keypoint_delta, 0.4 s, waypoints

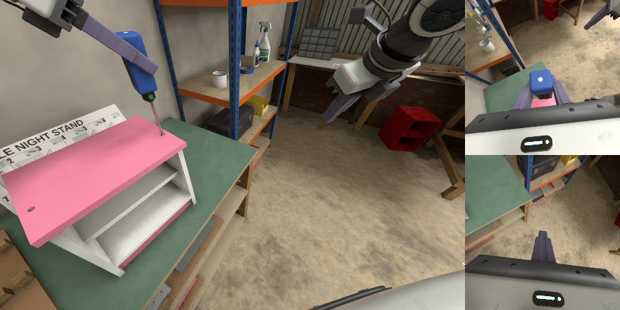R 250 228 388, 1 88 48, 95 -17 28, 0. L -183 106 392, 54 72 44, 63 1 -78, 42. Base. Head -15 43. Camera 585, 0 69 73, 100 0 0

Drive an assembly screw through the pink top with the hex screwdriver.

R500500501 L500508502495501502509502487 B500500500
